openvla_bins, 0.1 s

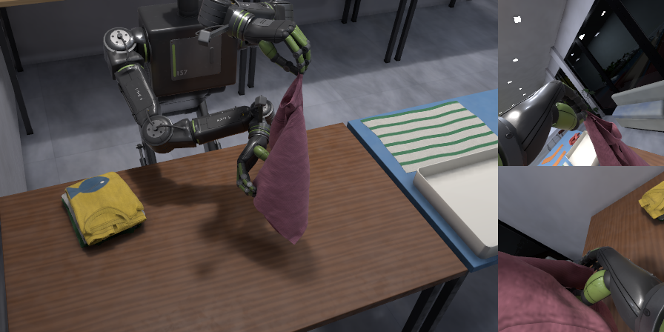R 42 40 1293, 49 74 -45, -87 44 -21, 52, tips 16 18 124, 21 84 126, 4 86 125, -13 84 121, -27 84 111. L 104 -205 1086, 59 76 26, -67 27 69, 0, tips 15 -43 122, 21 -56 125, 4 -55 124, -12 -52 121, -28 -54 110. Base. Camera 1138, 6 -73 -68

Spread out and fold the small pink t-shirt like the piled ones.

128 128 128 128 128 128 106 128 129 128 128 127 128 128 127 128 128 127 128 128 126 128 128 128 128 128 128 128 0 128 128 128 128 128 128 128 128 128 128 128 128 128 128 128 128 128 128
